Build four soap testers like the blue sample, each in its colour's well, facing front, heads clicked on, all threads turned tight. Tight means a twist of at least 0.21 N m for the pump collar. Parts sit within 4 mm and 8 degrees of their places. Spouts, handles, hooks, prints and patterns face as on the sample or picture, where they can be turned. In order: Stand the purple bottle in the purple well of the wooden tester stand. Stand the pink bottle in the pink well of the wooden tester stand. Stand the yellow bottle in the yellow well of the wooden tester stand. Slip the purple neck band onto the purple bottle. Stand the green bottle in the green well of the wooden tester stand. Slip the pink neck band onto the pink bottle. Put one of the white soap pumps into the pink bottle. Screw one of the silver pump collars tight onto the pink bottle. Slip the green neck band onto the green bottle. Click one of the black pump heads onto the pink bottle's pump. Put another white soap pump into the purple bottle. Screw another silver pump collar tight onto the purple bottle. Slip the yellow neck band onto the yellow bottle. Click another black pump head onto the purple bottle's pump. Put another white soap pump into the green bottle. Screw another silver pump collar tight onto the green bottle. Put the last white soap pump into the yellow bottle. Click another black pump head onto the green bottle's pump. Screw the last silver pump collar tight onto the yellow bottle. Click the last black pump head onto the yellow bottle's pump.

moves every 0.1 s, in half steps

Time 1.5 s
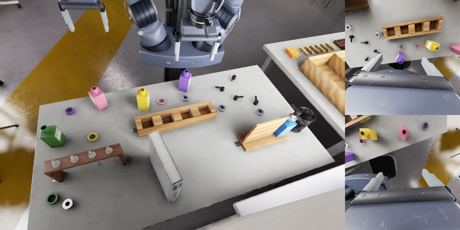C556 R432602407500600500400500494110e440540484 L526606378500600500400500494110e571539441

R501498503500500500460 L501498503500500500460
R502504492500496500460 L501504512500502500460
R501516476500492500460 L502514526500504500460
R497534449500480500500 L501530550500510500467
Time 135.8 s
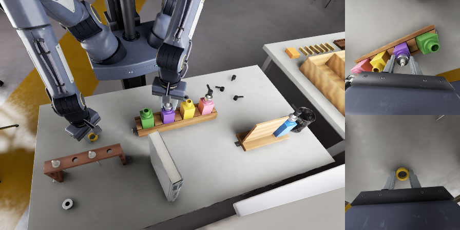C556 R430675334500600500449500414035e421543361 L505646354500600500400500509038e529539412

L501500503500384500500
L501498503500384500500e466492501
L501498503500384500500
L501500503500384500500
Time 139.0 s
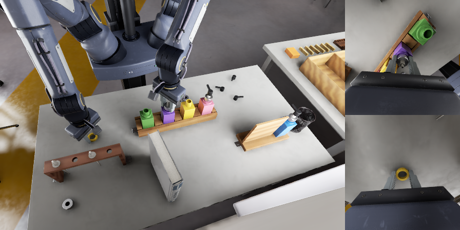C556 R430675334500600500449500414035e421543361 L505647354500600500431500572030e534542410

L503502504500598500500
L503502504500548500500
hold
hold
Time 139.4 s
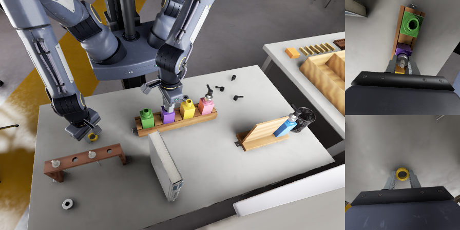C556 R430675334500600500449500414035e421543361 L505647354500600500456500590031e538544410

L501502503500504500510
L501502503500502500508
hold
L501500503
L501498503
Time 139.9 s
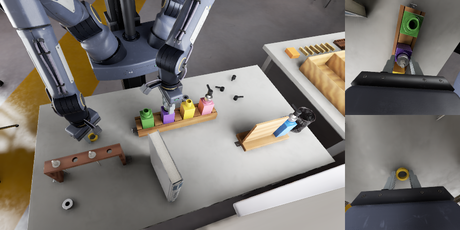C556 R430675334500600500449500414035e421543361 L505647354500600500457500590041e538544410

hold
hold
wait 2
R501490503 L501488503
R501478503 L501474503498500499495
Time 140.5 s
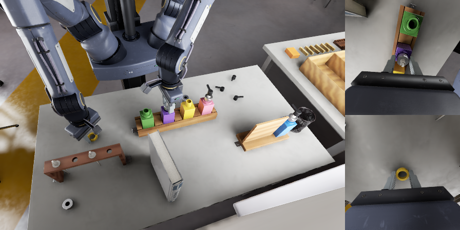C556 R430673334500600500449500414035e420542362 L505646354500600500457500590039e538544410

R505448503 L501452503
R512420504 L504434506500502500500
R529402510 L520420517500508500500
R548396516 L544418533500514500500
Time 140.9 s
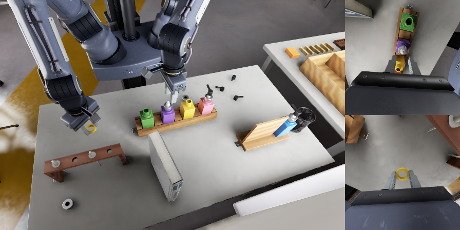C556 R434656335500600500449500414035e418533374 L508631356500600499461501592034e540538418

R571408520 L569442553502516501500
R591424524 L590472566500518500500
R604448526 L594500570500522500500
R612464528 L595510573500524500500
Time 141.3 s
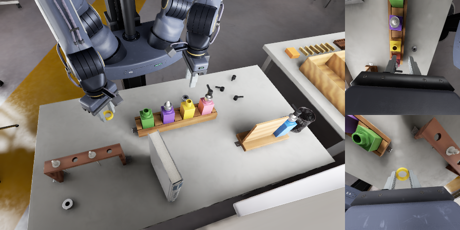C556 R454641340499600500449500414035e421526384 L527626370500600499475500597034e548532435

R614474531 L594516570500524500500
R619476531 L596518571500524500500
R619480531e566504507 L595520573501524498500
R615480529 L592522571501526498500
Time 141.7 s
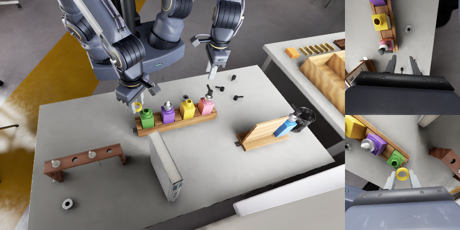C556 R480636347499600500449500414035e433527386 L548631386500600500493500600034e553530451

R615480529 L591528569500526500500
R613480529 L588536565500524500500
R617480530 L583554562501524498500
R615482529 L569572553501522498500
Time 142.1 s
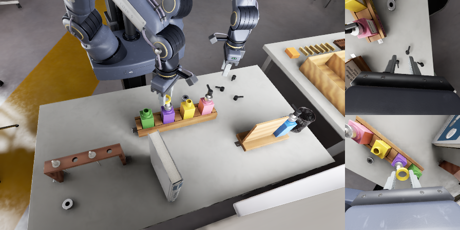C556 R502632352499600500449500414035e448530387 L565639398500600500509500600034e556531459

R613486529 L552590540500520500500
R609494529 L535598529500518500500
R585506523 L517582515501514498500
R557516516 L505560507501508498500
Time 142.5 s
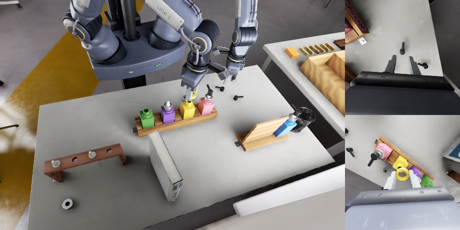C556 R527632358499600500449500414035e463537388 L574660405499600500523500597034e566539453

R528516507 L499536502499504497500
R509512505 L497518501498502499500
R499506502
hold
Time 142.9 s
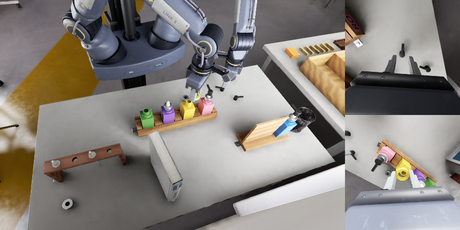C556 R530635359500600500449500414035e467539388 L574664405499600500525500597034e569541450

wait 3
R496498500 L497498501
R494500499 L496498500
hold
hold
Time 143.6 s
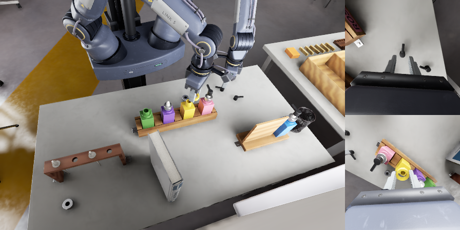C556 R529635359500600500449500414035e466539388 L574664405500600500524500597034e569541450

hold
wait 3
R487504509 L497512501
R475512514 L498528499
R478528511 L498538499
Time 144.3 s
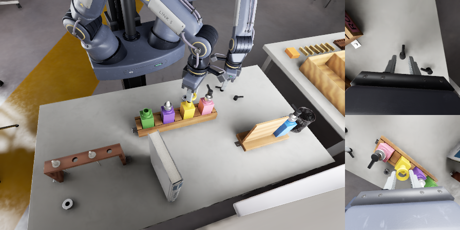C556 R526637360500600500449500414035e465538389 L574668405500600500524500597034e570543448

R487538507 L499540502
R494532504 L499530502
R495518502500498500500 L497516501501500498473
R497508501498484499500
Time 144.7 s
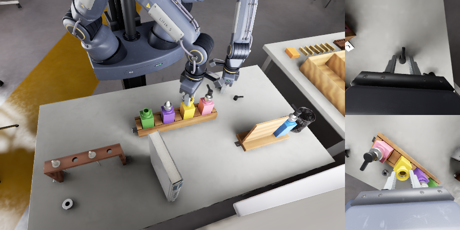C556 R526643361500600500451500413035e467539388 L574674405500600500524500597034e572547444

R497502501498470499500 L497500501
R497500501500464500500
R497502501500462500500
R497502501500462500500
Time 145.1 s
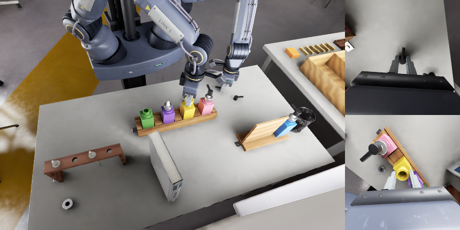C556 R526644361500600500476500403035e466540385 L574674405500600500524500597019e572547443

R497502501500460500500
R497500501500462500500
R497500501500462500500
R497502501500462500500
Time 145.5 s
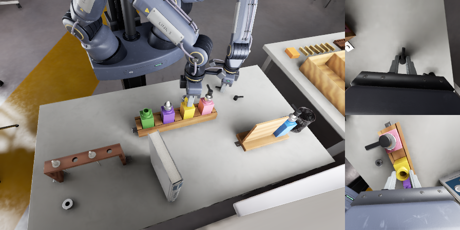C556 R526644361500600500506500400035e464541383 L574674405500600500524500597019e572547443

R497502501501464498500
R497500501500478500500
hold
hold
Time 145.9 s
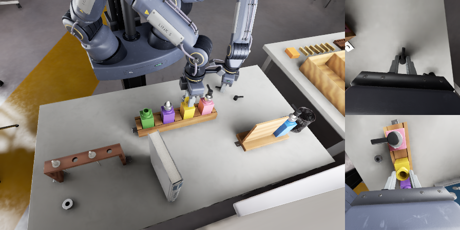C556 R526645361500600500519500402035e464542381 L574674405500600500524500597019e572547443

hold
R497514501
R497526501
R497526501
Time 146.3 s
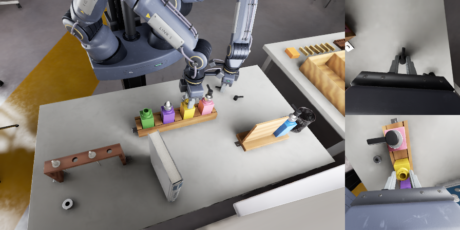C556 R526648361500600500519500402035e465543380 L574674405500600500524500597019e572547443

R497518501501500498510
R497510501
hold
hold
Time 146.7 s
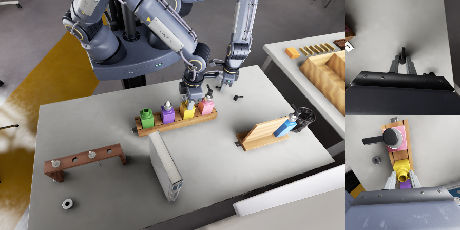C556 R526650361500600500519500402040e466544380 L574674405500600500524500597019e572547443

hold
hold
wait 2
R497468501500500500483 L497492501
R492438498 L496478500500502500500
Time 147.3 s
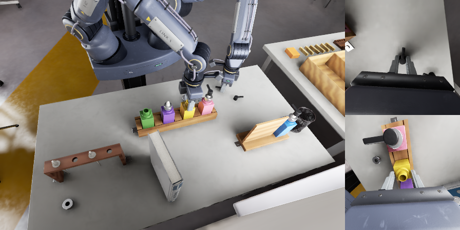C556 R526648361500600500519500402045e465543380 L574674405500600500524500597019e572547444

R468422484498502499500 L492444498500510500500
R439430466 L487414495500518500500
R413450451500502500500e430466496 L471396483500526500500
R399474442502504501500e430474491 L450394470500532500500
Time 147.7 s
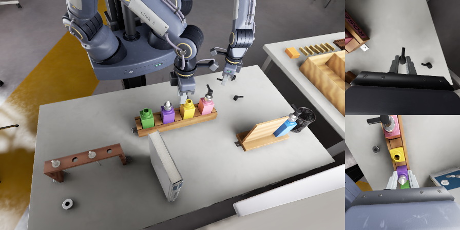C556 R517635356501600499518499402028e451535381 L572660404500600500534500594019e566538453

R395490437 L431408456500538500500
R393496437500504500500 L415426446502540501500
R390500437500504500500 L401448438502542501500
R390500437499504502500 L392464434499544502500
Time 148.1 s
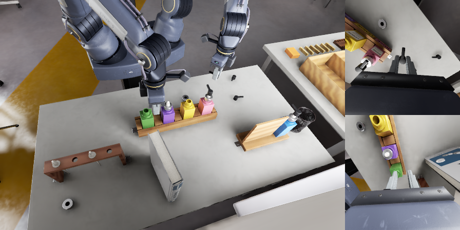C556 R491633340501600500515500401028e436531378 L553641391500600501562499578019e559533452

R392500438499504502500 L390474433499544502500
R394500439500506500500 L395476433500542500500
R392500438500506500500 L393476432500542500500
R394500439 L394476435499540502500e487526424
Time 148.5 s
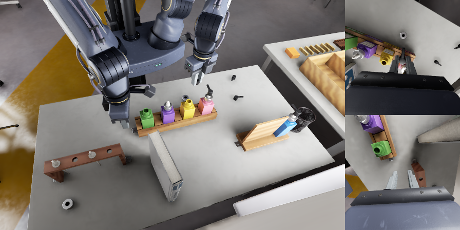C556 R468633326501600500511500401028e424531376 L530635376500600501584499554019e557536437

R394500439499504502500 L394478435499536502500
R396500440499506502500 L401482438498532499500
R396500440 L416488448498526499500
R394500439498504499500 L437494461499516502500
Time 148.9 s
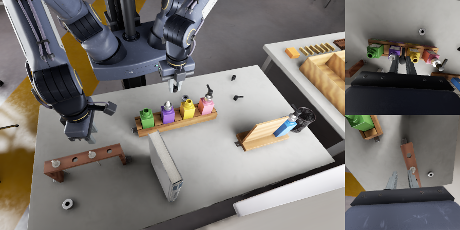C556 R447633314500600500508500400028e416533373 L510632364501600500594499533019e550542421

R398502441498504499500 L464500477499508502500
R403504444499504502500 L484504492
R419506452 L494502499500502500500
R442508468
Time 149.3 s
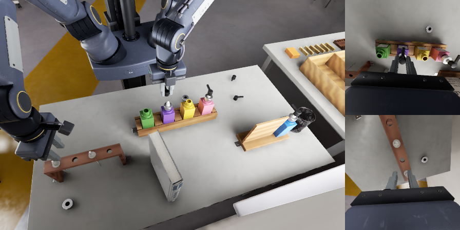C556 R424634300500600500505500400028e410538368 L503632359500600501596500527019e548544416

R464508482
R486506493 L503500504
R496502498
R499500502500502500500
